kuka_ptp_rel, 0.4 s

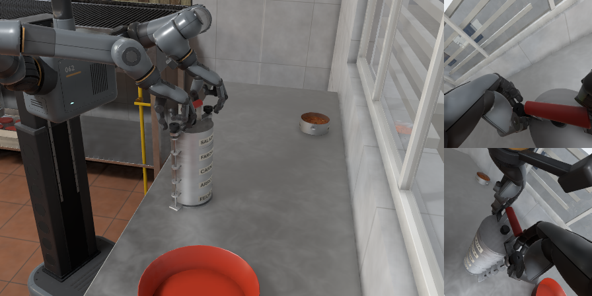R joints 127 77 -111 116 112 -43 15, 571 -111 269, 0 0 -100, 75 67 0, 32, tips 17 22 124, 26 71 124, 6 71 124, -13 40 66. L joints 104 45 -74 84 -108 103 -87, 579 37 269, 0 0 -100, -79 -61 0, 32, tips 17 -22 123, 26 -71 125, 6 -71 125, -13 -40 66. Torso joints 670. Base. Camera 1217 -935 764, -45 75 -47, 85 53 3

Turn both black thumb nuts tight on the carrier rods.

R: PTP_REL {A1 0.17, A2 -0.12, A3 -0.22, A4 0.13, A5 -0.51, A6 0.09, A7 0.92}
R: GRIP(23.0)
R: SET_thumb({thumb_x -0.1, thumb_y 4.9, thumb_z 0.0})
R: SET_index({index_x 0.2, index_y -2.4, index_z 0.0})
R: SET_middle({middle_x 0.0, middle_y -4.2, middle_z -0.1})
L: PTP_REL {A1 -0.13, A2 0.46, A3 0.08, A4 0.44, A5 -0.01, A6 -0.32, A7 -0.31}
L: GRIP(21.4)
L: SET_thumb({thumb_x -0.1, thumb_y -5.5, thumb_z 0.2})
L: SET_index({index_x -0.9, index_y 6.9, index_z 0.0})
L: SET_middle({middle_x 0.0, middle_y 5.1, middle_z 0.0})
